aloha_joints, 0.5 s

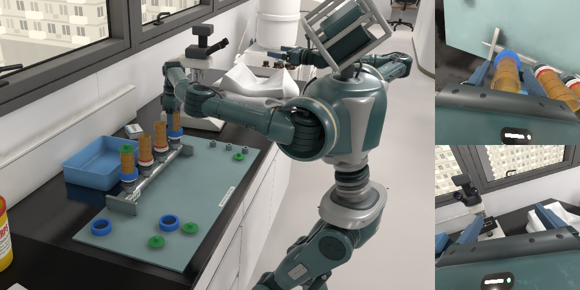R joints 70 103 -69 127 2 -24 -88, 492 -427 1195, 100 1 -1, 1 -100 1, 110. L joints 96 17 -95 55 -83 90 -119, 602 129 1007, 1 -2 -100, -40 92 -2, 71. Torso joints 404. Base. Camera -373 1225 1662, 51 -73 -45, -81 -59 3
[1.680, 0.294, -1.664, 0.956, -1.442, 1.566, -2.075, 0.64, 1.229, 1.800, -1.211, 2.216, 0.040, -0.422, -1.534, 1.00, 0.404, 0.000, 0.000, 0.000]

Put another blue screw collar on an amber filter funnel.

[1.811, 0.339, -1.613, 0.984, -1.392, 1.712, -2.086, 0.69, 1.227, 1.799, -1.208, 2.217, 0.044, -0.425, -1.539, 1.00, 0.404, 0.000, 0.000, 0.000]
